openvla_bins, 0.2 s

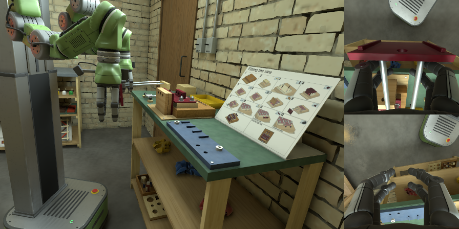R -186 -1 612, -9 95 29, -21 -31 93, 27, tips 18 -22 147, 18 22 147, -18 22 147, -18 -22 147. L -235 -133 1067, -1 95 30, -36 -28 89, 48, tips 18 38 145, 18 -27 144, -18 -27 144, -18 26 144. Base. Camera 1153, 8 -95 -29

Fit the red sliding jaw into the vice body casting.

128 128 128 128 128 128 55 128 128 128 128 128 128 128 128 128 128 128 128 119 138 102 128 128 127 68 128 128 128 128 128 128 128 128 128 128 128 128 128 128 128
